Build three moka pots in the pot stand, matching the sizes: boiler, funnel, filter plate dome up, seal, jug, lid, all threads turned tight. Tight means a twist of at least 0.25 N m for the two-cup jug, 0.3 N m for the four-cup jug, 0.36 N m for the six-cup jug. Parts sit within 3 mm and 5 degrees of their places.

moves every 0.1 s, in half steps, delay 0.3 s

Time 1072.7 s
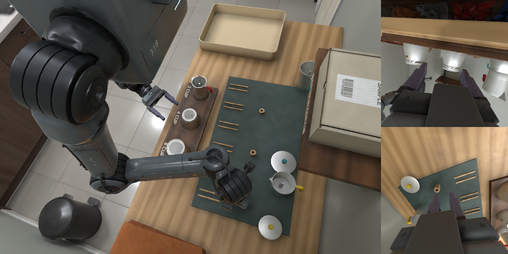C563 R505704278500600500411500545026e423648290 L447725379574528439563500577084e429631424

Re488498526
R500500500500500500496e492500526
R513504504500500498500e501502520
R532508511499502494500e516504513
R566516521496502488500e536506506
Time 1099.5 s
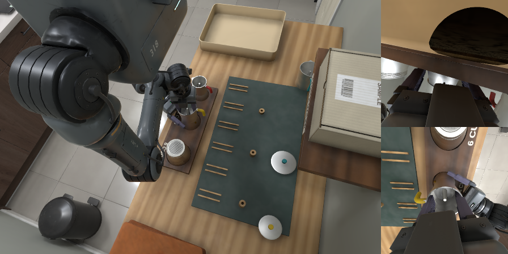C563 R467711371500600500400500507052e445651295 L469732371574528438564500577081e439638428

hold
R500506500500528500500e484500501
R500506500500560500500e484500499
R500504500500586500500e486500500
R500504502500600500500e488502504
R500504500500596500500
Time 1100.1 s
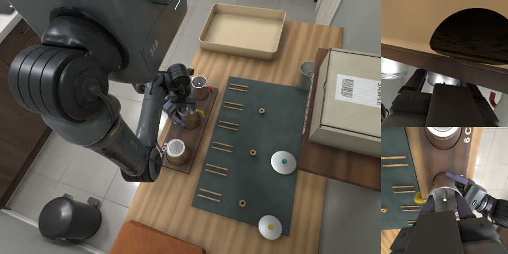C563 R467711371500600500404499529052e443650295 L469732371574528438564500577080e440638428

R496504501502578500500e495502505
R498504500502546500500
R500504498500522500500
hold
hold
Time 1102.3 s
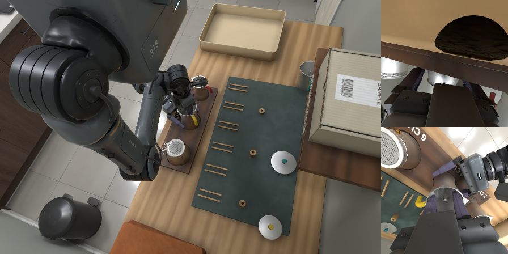C563 R467710372500600501448499585040e446651295 L468731371574528439564500577094e439638429

R564450461498462500500 L439468549
R583488439498448500500 L443468546
R580514418500446500500 L457476534
R571522405500448500500 L475486520
R566526400500450500500 L489494508
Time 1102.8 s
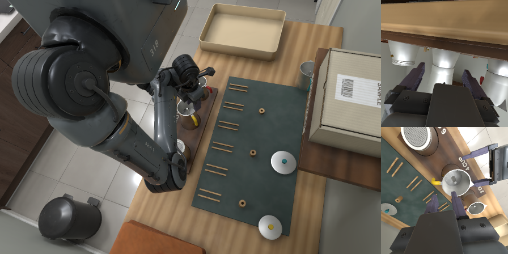C563 R480697364500600501426500568034e459647285 L454724382574528438564500577094e432631435

R564528398500450498500
R559528395500452498500
R559528393498452498500
R557530393498454498500
R555530393498454498500
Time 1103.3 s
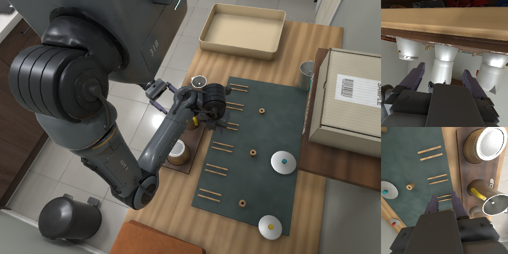C563 R499703337500600501404499526034e437648281 L451722385574528438564500577094e430629435

R555530393498454498500
R555530391500454498500
R553530392500454500500
R551530394498454500500
R555530393498454498500
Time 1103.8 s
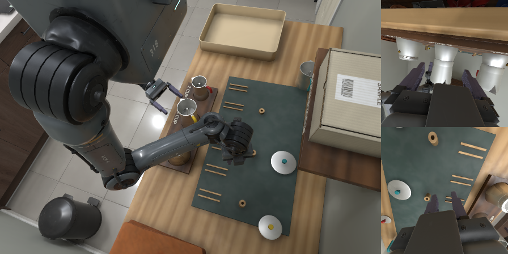C563 R513710311500600501401500487034e429650292 L451722385574528439564500577094e430629435

R555528393498454498500
R554528396500456500500
R554530396500456500500
R553536402500458498500
R544542414498462498500
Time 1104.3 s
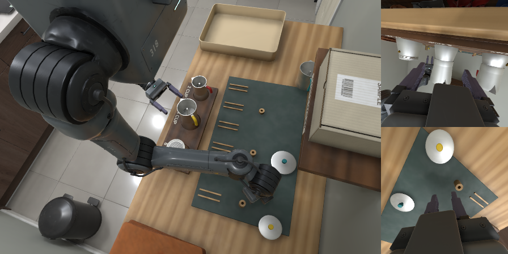C563 R528718281500600500416500445034e440651302 L451722385574528439564500577094e430629435

R529540444498474500500
R513534471500488500500
R505522491
hold
hold
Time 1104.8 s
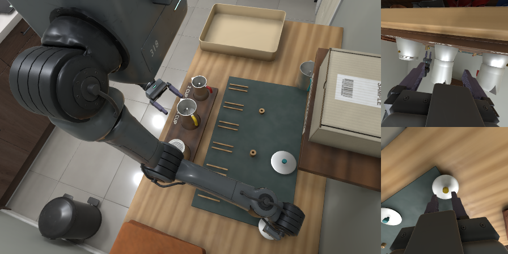C563 R539728260500600500438500421034e459649295 L451722385574528438564500577094e430629435

hold
hold
R498508498498500500500
R497516496
R498520498
R500518500
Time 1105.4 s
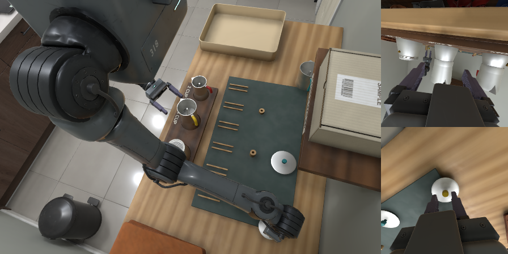C563 R539730259500600500438500421034e461648294 L451722385574528438564500577094e430629435

R500516500
R500514500500500500478
hold
R500502500
hold
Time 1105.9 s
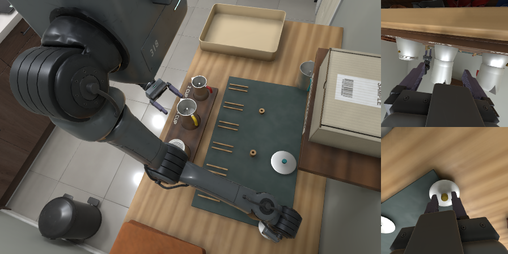C563 R539735259500600500438500421034e462648294 L451722385574528439564500577094e430629435

R500500500
hold
R500500500500500500493
hold
hold
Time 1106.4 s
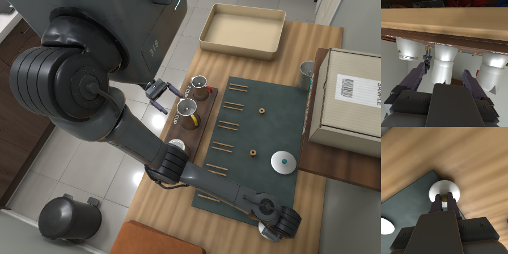C563 R539736259500600500438500421016e462648294 L451722385574528439564500577094e430629435

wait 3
R497484507 L500492522494498503500
R491466520 L502484548487496506500
R474456553 L503474579480494513500
R461452580 L508466598475490518500
R449458598 L519456612469488523500
R446464604 L537452611468488526500
R447466606 L563450597470488529500
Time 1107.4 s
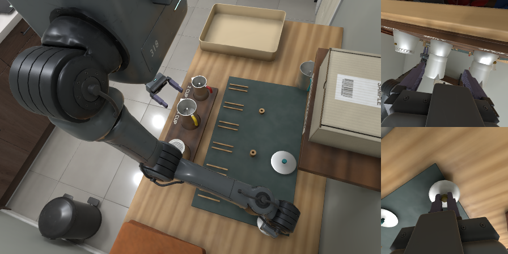C563 R537729264500600499438500421016e456649297 L452719395574526438561511578094e429626443

R449466606 L583448573473488533500e550426619
R448466604 L601452536481488534500e580434614
R446466604 L613460499491490532500e616460602
R448466604 L619468470499492529500e639482580
R450466604 L614472455502492526500e631492553
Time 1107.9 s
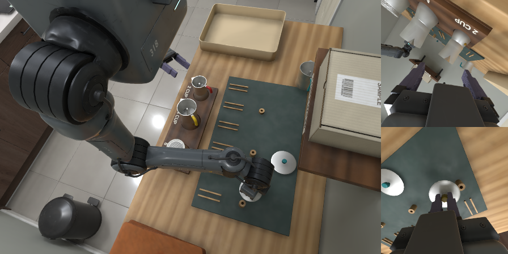C563 R522718292500600499438499421016e434650301 L465706422574529439544547576094e435609472

R448466604 L608478445500492526500
R446466604 L605484438497488531500
R446466604 L604488432492482536500
R446468602 L601492424488478538500
R444468603 L591498416481468544500
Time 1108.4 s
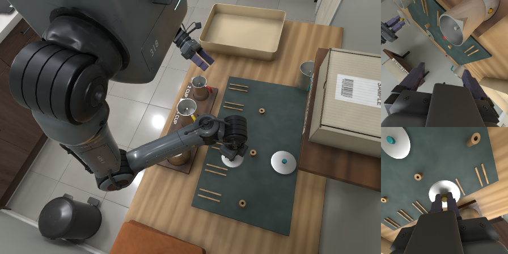C563 R506708324500600499438499421016e426648287 L499697413567550445520560577094e471602492

R440468603 L582504409474458551500
R438470600 L569514403467448556500e490576451
R433472594 L558520401463438559500
R422480580 L544524410463432559500
R417492563 L536524425465428559500
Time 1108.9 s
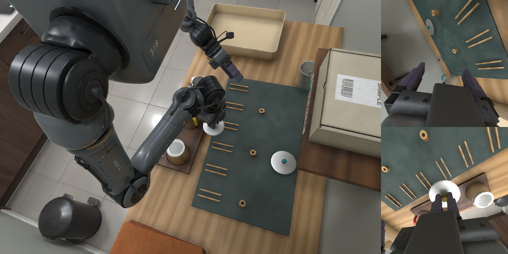C563 R490699353500600499438499421016e440649282 L524696389558567453469571563094e476614485

R436506539 L532524450469424560500
R461516521 L530520475475422559500
R485514507 L528514499481420556500e459544424
R496506503 L525510518489422553500e435544401
L524508536496424551500e426542372
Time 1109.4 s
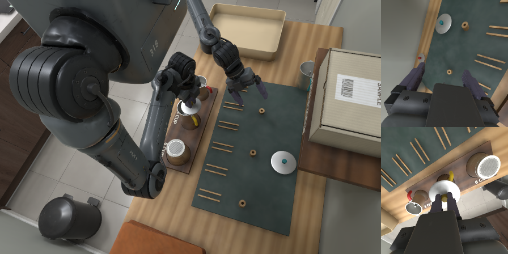C563 R470696370500600500439500421016e446649285 L536703369544582464411546497094e470634464

L523504553502424548500e432538345
L521502565507424543500
L519500576513424542500
L518496572516434536500
L513494555516452524500
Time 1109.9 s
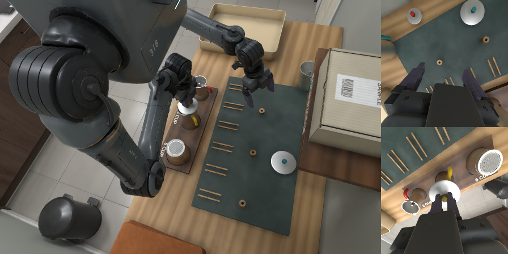C563 R469698370500600500438500421016e446649285 L542704377523596482423506436094e456643437

R500500500 L508496535512472512500
L505498515505488505500
hold
hold
hold
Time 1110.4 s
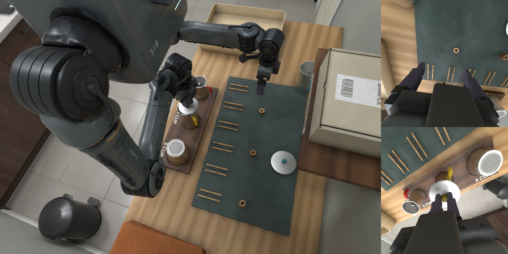C563 R469698370500600500438500421016e446649285 L546704393500600500466500406094e460647420

R491506508
R482512511
R485514509
R496514503
R500514502
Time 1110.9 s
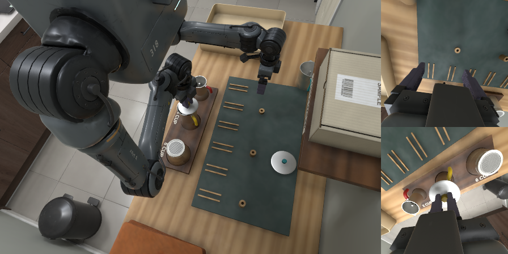C563 R469698371500600500438500421016e446649286 L546704393500600500467500406094e460648420

R500514500
R500510500
R502506500
hold
hold
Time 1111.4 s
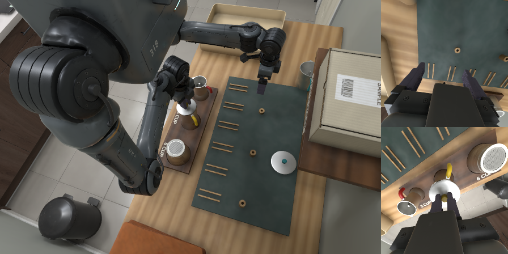C563 R467703372500600500438499421016e444650287 L546704393500600500467500406094e460648420

R500504500500500500511
hold
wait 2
R500502500
hold
hold
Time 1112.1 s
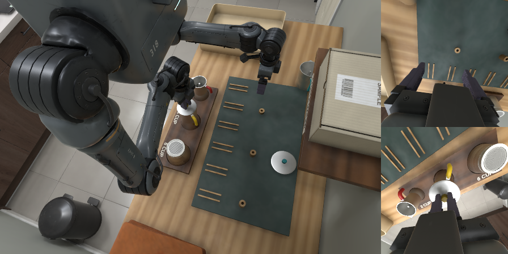C563 R467703372500600500438499421020e444650287 L546704393500600500467500406094e460648420

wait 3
R501480496 L513512494500500498460
R506462487500498500500 L530526485499500494460
R521460454500494500500 L554542471496500490460
R533470417500492500500 L572558460496500488500
R543488391498490500500 L585562451494502487460
